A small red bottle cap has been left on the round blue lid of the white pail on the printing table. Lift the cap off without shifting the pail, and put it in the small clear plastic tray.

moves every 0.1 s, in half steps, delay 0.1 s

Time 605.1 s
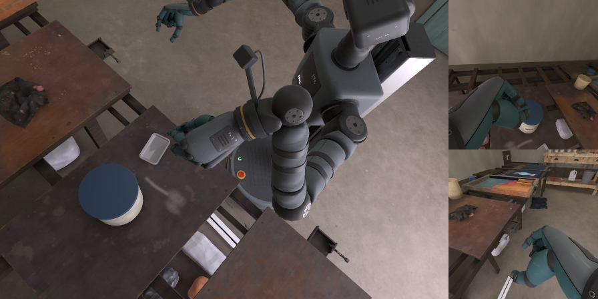C566 R470704447464581453421500561032t515514625i515579626m506544575r490540566l479539560e565664490 L491621309442573537559505581000t514461623i519451625m507457568r490459561l478460555e555646286

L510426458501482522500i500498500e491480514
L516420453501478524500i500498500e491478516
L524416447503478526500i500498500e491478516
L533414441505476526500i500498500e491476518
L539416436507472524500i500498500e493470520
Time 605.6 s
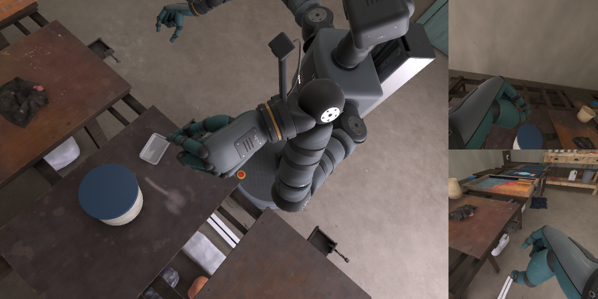C566 R470704447464581453421500561032t515514625i515579626m506544575r490540566l479539560e565664490 L493600296423558526542515590000t514461623i519451625m507457568r490459561l478460555e553640289

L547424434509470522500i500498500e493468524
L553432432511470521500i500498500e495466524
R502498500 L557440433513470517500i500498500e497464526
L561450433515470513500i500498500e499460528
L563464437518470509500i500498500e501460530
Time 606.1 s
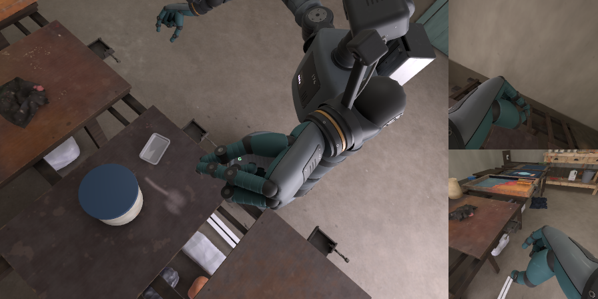C566 R470704447464581453421500561032t515514625i515579626m506544575r490540566l479539560e565664490 L505579277408539508513511598000t514461623i519451625m507457568r490459561l478460555e552630296

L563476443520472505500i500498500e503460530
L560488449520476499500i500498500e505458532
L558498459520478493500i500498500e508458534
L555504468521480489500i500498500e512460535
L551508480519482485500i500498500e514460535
